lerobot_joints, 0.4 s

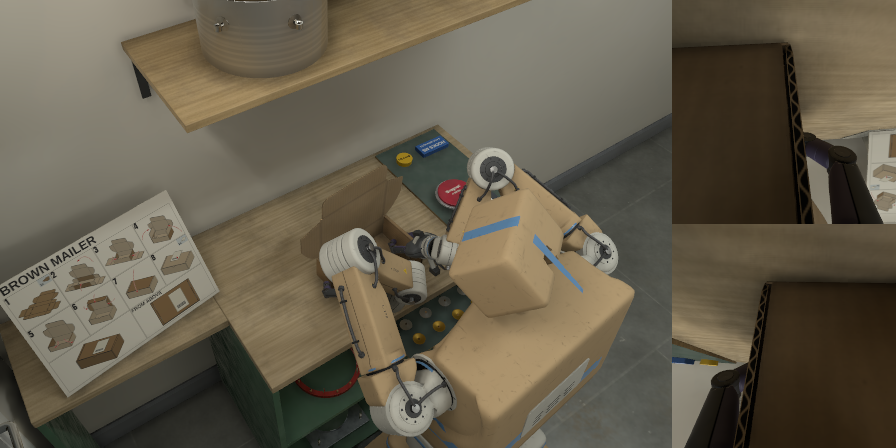R joints 127 -12 -124 125 -80 -31 141, 459 -116 27, 79 -5 -61, 4 100 -3, 7, tips 0 -14 147, 0 10 146. L joints 126 -12 -123 124 -81 -31 140, 461 110 28, 79 5 -61, -4 100 3, 7, tips 0 12 145, 0 -12 144. Torso joints 329. Base. Camera -240 665 1269, 51 -42 -75, -63 -78 0
{"right_j1.pos": 127.2, "right_j2.pos": -12.2, "right_j3.pos": -124.4, "right_j4.pos": 125.3, "right_j5.pos": -79.8, "right_j6.pos": -31.0, "right_j7.pos": 141.4, "right_grip.pos": 6, "right_thumb_x.pos": 0.0, "right_thumb_y.pos": -14.4, "right_thumb_z.pos": 146.9, "right_index_x.pos": 0.0, "right_index_y.pos": 9.5, "right_index_z.pos": 145.5, "left_j1.pos": 125.9, "left_j2.pos": -11.6, "left_j3.pos": -122.9, "left_j4.pos": 124.0, "left_j5.pos": -81.1, "left_j6.pos": -31.3, "left_j7.pos": 139.8, "left_grip.pos": 6, "left_thumb_x.pos": 0.0, "left_thumb_y.pos": 12.0, "left_thumb_z.pos": 145.4, "left_index_x.pos": 0.0, "left_index_y.pos": -12.1, "left_index_z.pos": 143.6, "t1.pos": 328.8, "forward.pos": 0.0, "left.pos": 0.0, "turn_left.pos": 0.0}

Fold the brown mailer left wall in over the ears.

{"right_j1.pos": 127.2, "right_j2.pos": -12.8, "right_j3.pos": -124.6, "right_j4.pos": 125.4, "right_j5.pos": -80.2, "right_j6.pos": -31.5, "right_j7.pos": 142.2, "right_grip.pos": 25, "right_thumb_x.pos": 0.0, "right_thumb_y.pos": -25.8, "right_thumb_z.pos": 145.9, "right_index_x.pos": 0.0, "right_index_y.pos": 22.2, "right_index_z.pos": 146.5, "left_j1.pos": 125.8, "left_j2.pos": -12.3, "left_j3.pos": -123.3, "left_j4.pos": 123.9, "left_j5.pos": -81.6, "left_j6.pos": -31.7, "left_j7.pos": 140.9, "left_grip.pos": 24, "left_thumb_x.pos": 0.0, "left_thumb_y.pos": 24.7, "left_thumb_z.pos": 145.3, "left_index_x.pos": 0.0, "left_index_y.pos": -21.8, "left_index_z.pos": 145.5, "t1.pos": 328.9, "forward.pos": 0.1, "left.pos": -0.2, "turn_left.pos": 0.0}
